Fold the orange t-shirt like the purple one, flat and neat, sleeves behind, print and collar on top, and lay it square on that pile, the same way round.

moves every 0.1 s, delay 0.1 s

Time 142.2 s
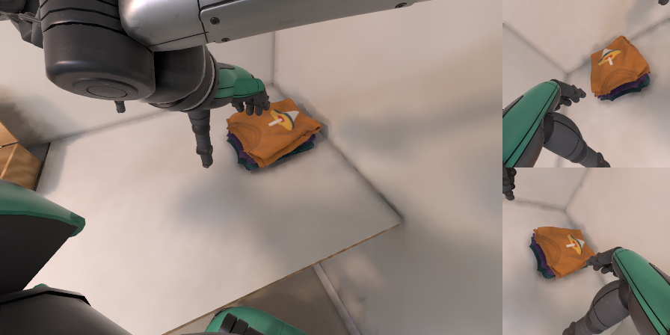C551 R491558312501599511542489590096t515488623i521606624m503606625r487607621l472603603e563503269 L445563351505600504422507437096t515512623i521394624m504394625r488393621l473399604e381521262 E524543

L500500500
hold
hold
hold
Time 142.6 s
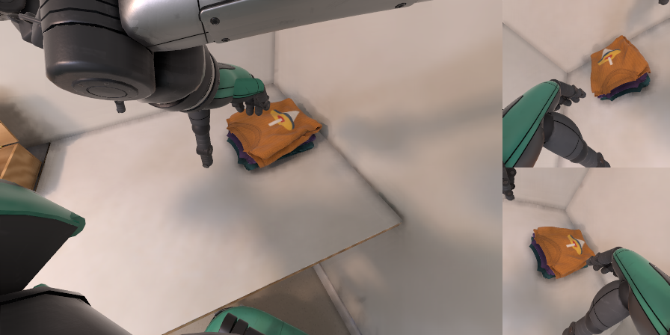C551 R491558312501599511542489590096t515488623i521606624m503606625r487607621l472603603e563503269 L445563351505600504422507437096t515512623i521394624m504394625r488393621l473399604e381521262 E524543

hold
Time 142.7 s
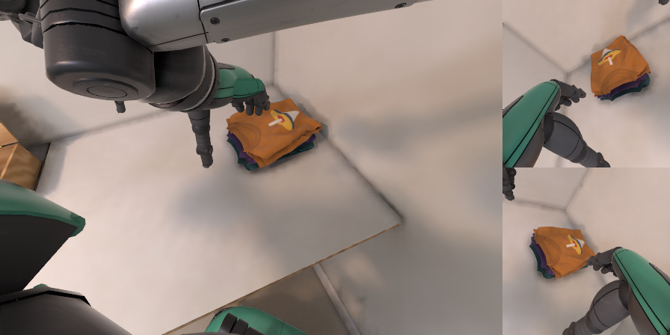C551 R491558312501599511542489590096t515488623i521606624m503606625r487607621l472603603e563503269 L445563351505600504422507437096t515512623i521394624m504394625r488393621l473399604e381521262 E524543

hold
hold
hold
hold
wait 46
done
